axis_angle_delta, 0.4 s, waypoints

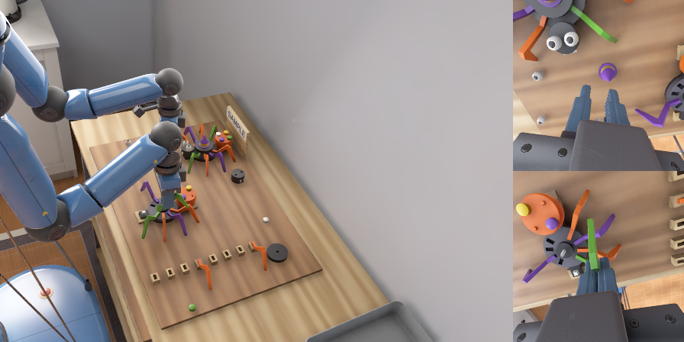R 435 -128 120, 1 0 -100, -12 -99 0, 6. L 525 104 107, 0 -1 -100, -40 -92 1, 22. Camera 117 -1018 1119, 40 62 -67, 88 -45 12

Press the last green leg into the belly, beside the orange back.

right position: 4.4 8.9 -2.2; rotation: 0.00 0.02 1.00 42.6; gripper: 0.0
left position: 0.9 8.6 0.5; rotation: 0.05 -0.03 -1.00 12.4
